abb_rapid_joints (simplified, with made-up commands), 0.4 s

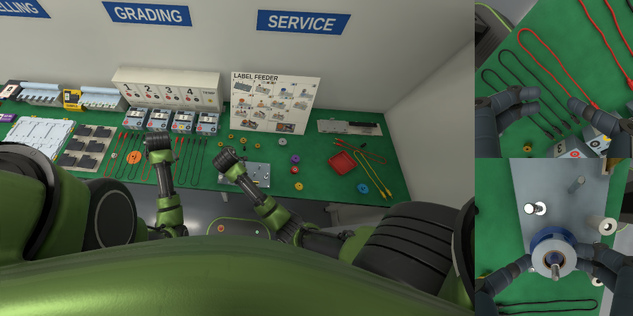R joints -48 2 100 -28 -75 -134, 412 77 42, -2 -1 -100, -100 -5 2, 53, tips 0 -36 133, 12 34 134, -12 34 134. L joints 17 -10 121 -17 -75 -154, 427 360 88, 1 -1 -100, 72 70 0, 33, tips 0 26 129, 12 -25 131, -12 -25 131. Torso joints 660. Base. Camera 92 7 843, 42 4 -91, 10 -100 0
T_ROB_R: MoveAbsJ [-48.2,2.5,100.2,-27.8,-74.9,-134.4], v10, fine, tool0;
T_ROB_R: g_MoveTo 52.7;
T_ROB_R: Set_thumb [0.0,-35.7,133.3];
T_ROB_R: Set_index [11.5,34.0,133.7];
T_ROB_R: Set_middle [-11.5,34.1,133.9];
T_ROB_L: MoveAbsJ [17.4,-9.7,120.6,-17.0,-74.6,-153.7], v10, fine, tool0;
T_ROB_L: g_MoveTo 33.4;
T_ROB_L: Set_thumb [0.0,25.8,129.3];
T_ROB_L: Set_index [11.5,-24.6,130.5];
T_ROB_L: Set_middle [-11.5,-24.7,131.0];
Set_torso [659.5];
Set_base [0.0,0.0,0.0];

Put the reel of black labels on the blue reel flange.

T_ROB_R: MoveAbsJ [-44.3,2.1,109.5,-26.5,-82.6,-139.4], v150, fine, tool0;
T_ROB_R: g_MoveTo 60.3;
T_ROB_R: Set_thumb [0.0,-39.5,139.3];
T_ROB_R: Set_index [11.5,38.5,139.9];
T_ROB_R: Set_middle [-11.5,38.6,140.1];
T_ROB_L: MoveAbsJ [31.5,-2.0,113.7,-14.0,-73.8,-159.4], v300, fine, tool0;
T_ROB_L: g_MoveTo 33.8;
T_ROB_L: Set_thumb [0.0,25.9,129.2];
T_ROB_L: Set_index [11.5,-24.8,130.4];
T_ROB_L: Set_middle [-11.5,-25.0,130.9];
